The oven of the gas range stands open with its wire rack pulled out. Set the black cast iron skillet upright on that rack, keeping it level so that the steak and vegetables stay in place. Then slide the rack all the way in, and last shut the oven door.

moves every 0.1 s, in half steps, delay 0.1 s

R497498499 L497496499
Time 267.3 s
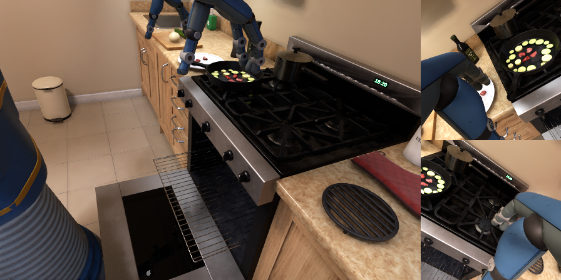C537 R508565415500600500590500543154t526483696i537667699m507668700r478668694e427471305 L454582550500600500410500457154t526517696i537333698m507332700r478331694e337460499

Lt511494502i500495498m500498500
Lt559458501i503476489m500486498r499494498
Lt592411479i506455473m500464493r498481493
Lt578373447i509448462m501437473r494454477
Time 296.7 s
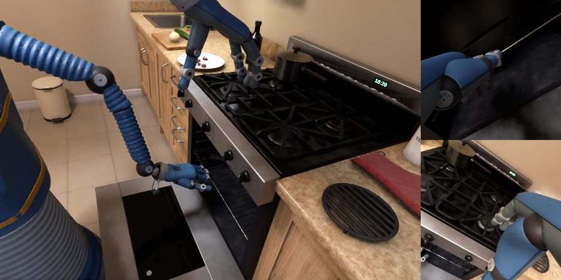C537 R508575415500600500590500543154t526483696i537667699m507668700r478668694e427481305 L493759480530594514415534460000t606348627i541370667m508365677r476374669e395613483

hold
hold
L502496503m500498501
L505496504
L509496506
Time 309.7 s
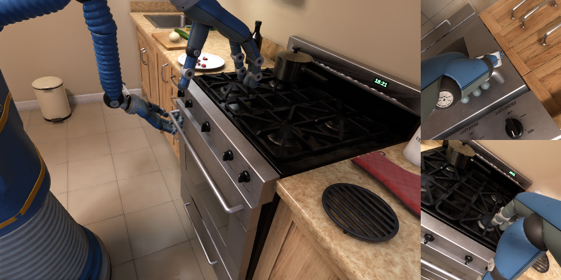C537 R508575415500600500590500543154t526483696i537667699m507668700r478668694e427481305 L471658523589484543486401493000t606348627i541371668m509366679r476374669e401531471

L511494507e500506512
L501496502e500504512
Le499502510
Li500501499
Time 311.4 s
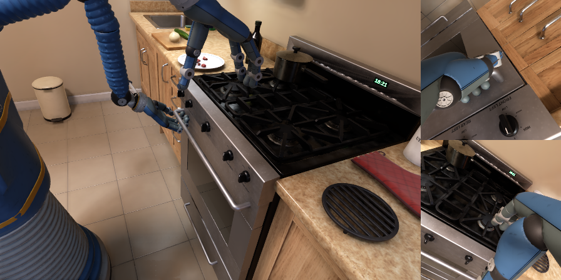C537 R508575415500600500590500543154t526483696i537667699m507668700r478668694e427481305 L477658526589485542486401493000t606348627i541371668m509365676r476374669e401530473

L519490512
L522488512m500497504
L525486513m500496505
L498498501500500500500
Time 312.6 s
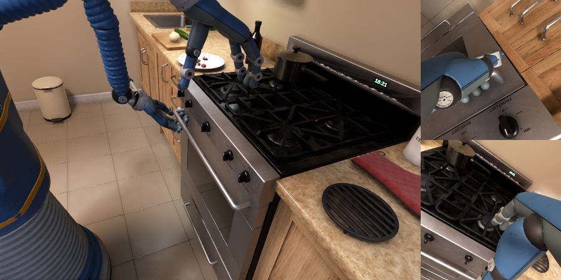C537 R508575415500600500590500543154t526483696i537667699m507668700r478668694e427481305 L477659526590488542490401495000t606348627i541371668m508365678r476374669e401529473

L494530499m500494502e514546508
L488534496e514550508
L475532490e512544504
L457526480m500499499e511538498
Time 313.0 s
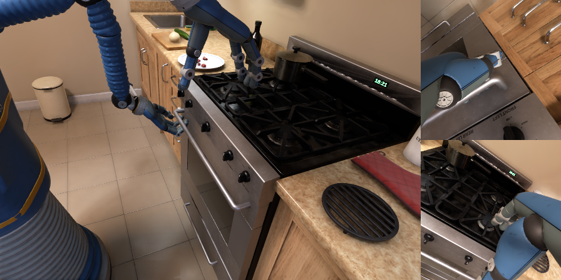C537 R508575415500600500590500543154t526483696i537667699m507668700r478668694e427481305 L476664526590487542488401494000t606348627i541371668m508360680r476374669e402534474

L438518468m500504498e507522493
L425512464m500505498e507520489
L422510462e507520489
L424510465e508522486
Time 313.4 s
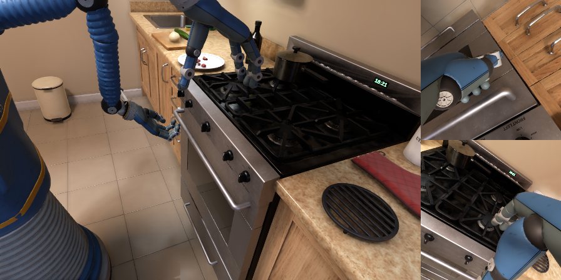C537 R508575415500600500590500543154t526483696i537667699m507668700r478668694e427481305 L465668521590487542488401494000t606348627i541371668m508364678r476374669e403537472

L437508471e507522489
L451506479e506520494
R497496502 L471500488
hold
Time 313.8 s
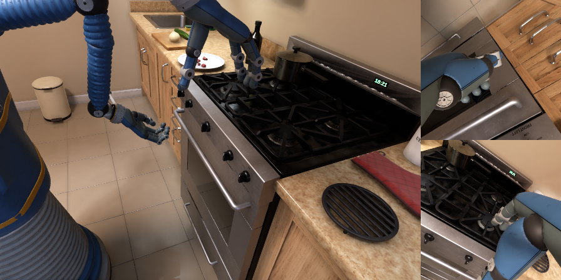C537 R508575415500600500590500543154t526483696i537667699m507668700r478668694e427482305 L454669515590487542489401494000t606348627i541371668m508364678r476374669e404540470

L494498499
hold
hold
hold
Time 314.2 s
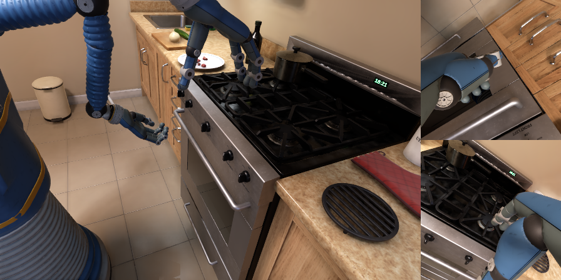C537 R508575415500600500590500543154t526483696i537667699m507668700r478668694e427481305 L453670515590486542488401494000t606348627i541371668m508364678r476374669e404541470

hold
hold
hold
L496498500
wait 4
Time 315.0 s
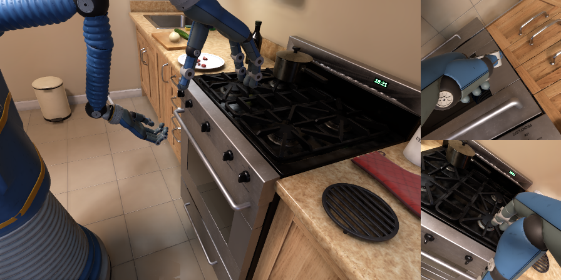C537 R508575415500600500590500543154t526483696i537667699m507668700r478668694e427481305 L453670515590486542488401494000t606348627i541371668m508364678r476374669e404541470

hold
hold
hold
hold
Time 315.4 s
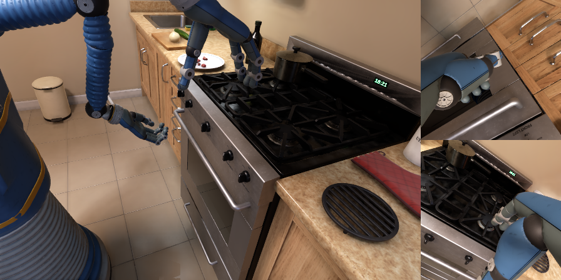C537 R508575415500600500590500543154t526483696i537667699m507668700r478668694e427481305 L453670515590486542488401494000t606348627i541371668m508364678r476374669e404541470

hold
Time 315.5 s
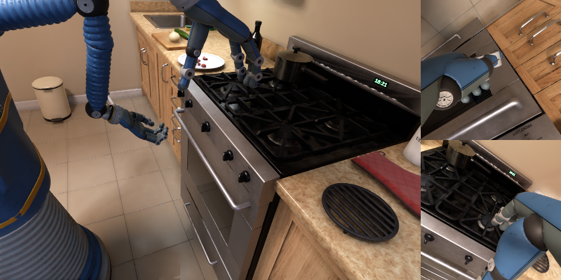C537 R508575415500600500590500543154t526483696i537667699m507668700r478668694e427481305 L453670515590486542488401494000t606348627i541371668m508364678r476374669e404541470

L498496501
done
